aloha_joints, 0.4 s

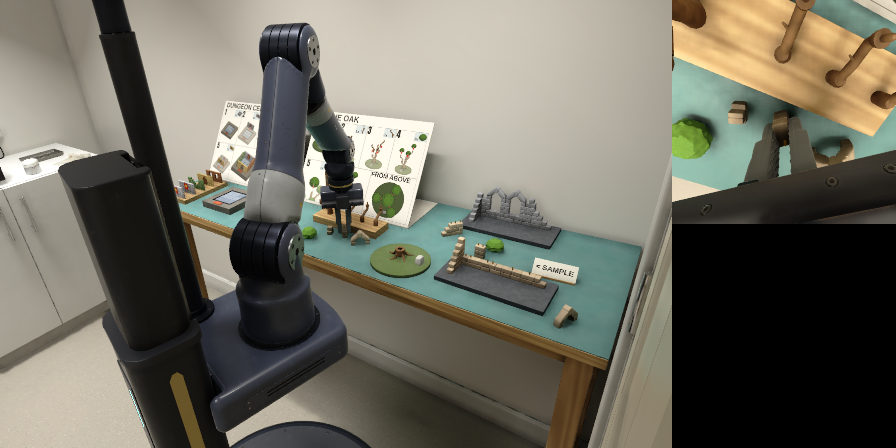R joints -32 35 99 0 45 -22, 404 215 28, 0 0 -100, 81 -58 0, 13. Torso joints 461. Base. Camera -256 -647 598, 53 72 -46, 78 -62 -7
[-0.559, 0.619, 1.734, -0.004, 0.787, -0.388, 0.12, 0.461, 0.000, 0.000, 0.000]

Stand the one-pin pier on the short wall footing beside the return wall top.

[-0.516, 0.508, 1.714, -0.004, 0.919, -0.470, 0.00, 0.461, 0.000, 0.000, 0.000]
